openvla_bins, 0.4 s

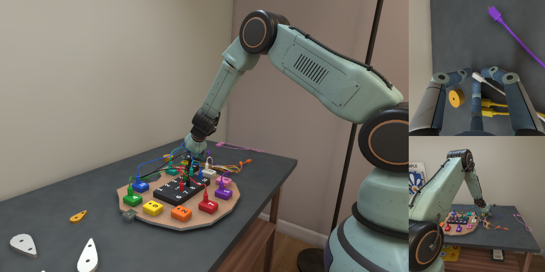R -62 85 1040, -26 55 79, 25 83 -50, 21, tips 0 -19 147, 16 8 147, -16 8 146. Base. Camera 1143, 3 -96 -27

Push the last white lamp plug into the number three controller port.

128 130 129 128 128 128 13 128 135 128 123 125 128 134 124 128 128 128 128
